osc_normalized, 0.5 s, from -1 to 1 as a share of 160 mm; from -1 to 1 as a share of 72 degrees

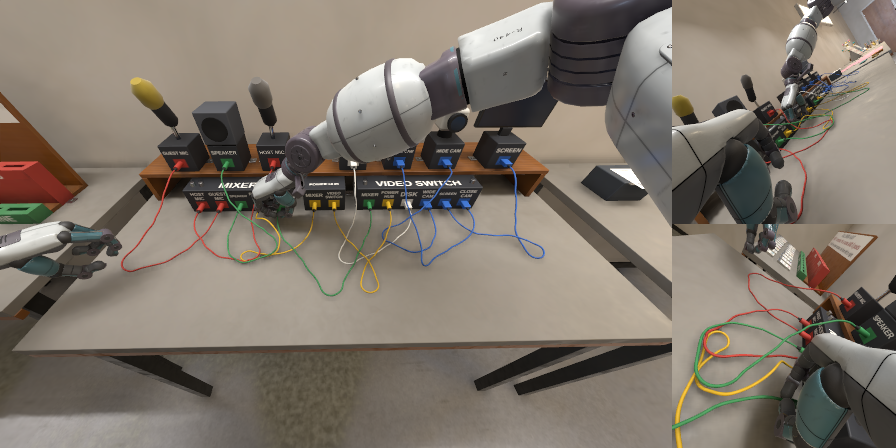R 735 172 28, 11 -2 -99, 18 98 0, 0, tips 23 46 133, 28 66 136, 9 54 87. L 550 511 67, 32 -39 -86, -53 68 -51, 9, tips 24 -38 133, 26 -79 135, 8 -54 93. Base. Head 0 45. Camera 247 0 483, 71 0 -71, 0 -100 0

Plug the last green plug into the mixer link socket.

[-0.064, 0.031, 0.013, 0.007, 0.044, 0.029, 1.00, 0.000, 0.000, 0.000, 0.000, 0.000, 0.000, 0.000, 0.007, -0.020, 0.000, 0.000, 0.000, 0.000, 0.000, 0.000, 0.84, 0.000, 0.000, 0.000, 0.000, 0.000, 0.000, 0.000, 0.000, 0.000, -0.003, 0.000, 0.000, 0.000, 0.000]
